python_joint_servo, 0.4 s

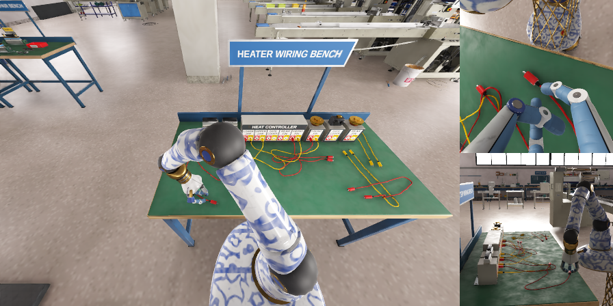R joints -41 40 14 99 -20 70 -9, 333 261 44, -12 -46 -88, 23 85 -48, 26, tips 0 29 102, 15 8 146, -15 8 147. Torso joints 539. Base. Head 0 49. Camera 18 151 711, 66 0 -75, 0 -100 0
arm.servo_j([-0.713, 0.707, 0.240, 1.731, -0.354, 1.217, -0.165])
arm.gripper.move(0.026)
arm.move_thumb(0.000, 0.029, 0.102)
arm.move_index(0.015, 0.008, 0.146)
arm.move_middle(-0.015, 0.008, 0.147)
torso.move(0.539)
base.move(0.000, 0.000, 0.000)
head.move(0.000, 0.851)

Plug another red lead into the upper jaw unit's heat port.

arm.servo_j([-0.698, 0.735, 0.222, 1.787, -0.361, 1.135, -0.138])
arm.move_index(0.015, 0.008, 0.147)
